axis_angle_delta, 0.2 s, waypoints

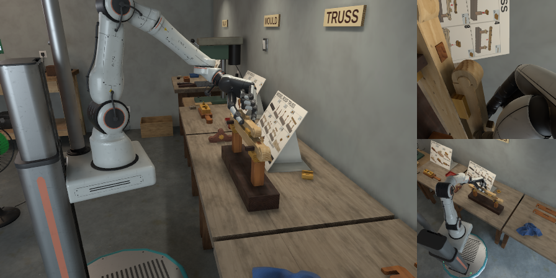R 553 -117 253, -19 -73 -66, 97 -26 0, 9, tips 21 44 177, 22 85 178, 9 63 89, -14 60 79, -31 59 72. Base. Camera -19 -1046 592, 37 86 -36, 91 -41 -2

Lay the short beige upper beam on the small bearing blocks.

position: 0.0 0.0 -0.2; rotation: 0.88 0.07 0.46 0.2; gripper: 0.0; thumb: 0.2 2.1 -0.6; index: 0.3 -2.0 -0.6; middle: 0.0 0.0 0.0; ring: 0.0 0.0 0.0; little: 0.1 0.0 0.0
base: 0.0 0.0 0.0
